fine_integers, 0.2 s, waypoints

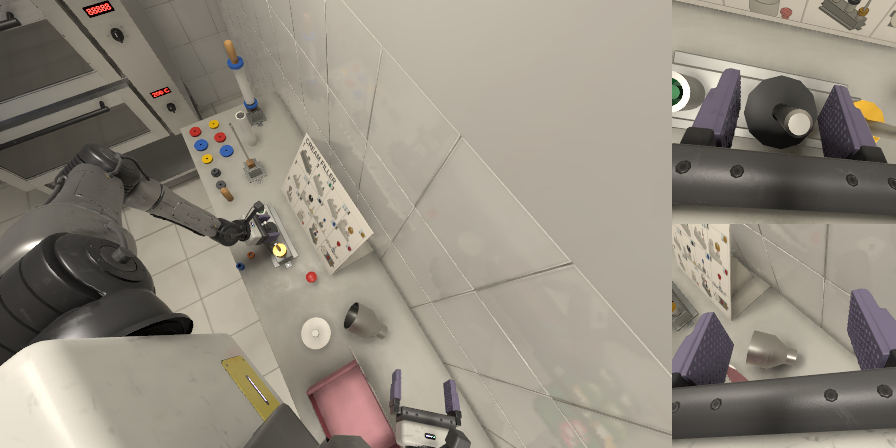R 250 -155 394, 77 54 -35, 57 -82 0, 94. L 268 437 126, 66 -17 -73, -25 -97 0, 64. Base. Head 45 69. Camera 200 40 1011, 26 26 -93, 71 -71 0
25033,-15504,39435,-22234,-6977,-15483,9400,26836,43724,12615,28168,-3494,11107,6378,0,0,0,7841,11999

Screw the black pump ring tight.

25058,-15529,39458,-22235,-6974,-15486,9400,26886,43935,12615,29508,1510,11644,6377,-5,2,-1,7823,11999
